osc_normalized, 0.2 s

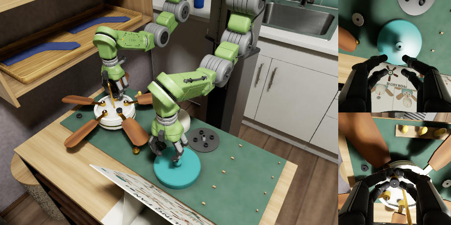R 514 -61 110, 0 0 -100, -40 92 0, 2, tips 19 -11 144, 18 7 143, -18 17 146, -18 -19 147. L 536 349 138, 0 0 -100, -50 87 0, 31, tips 19 23 146, 18 -24 147, -18 -23 146, -18 24 147. Base. Camera 812 760 786, -41 -59 -69, -81 59 -3

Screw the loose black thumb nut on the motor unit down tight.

[-0.009, 0.038, 0.003, 0.010, -0.005, -0.567, 0.68, 0.000, -0.013, -0.001, 0.000, 0.013, 0.000, 0.000, 0.009, 0.000, 0.000, -0.007, 0.003, -0.002, 0.000, 0.001, 0.000, 0.000, 0.000, 0.51, 0.000, 0.000, 0.000, 0.000, 0.000, 0.000, 0.000, 0.000, 0.000, 0.000, 0.000, 0.000, 0.000, 0.000, 0.000]
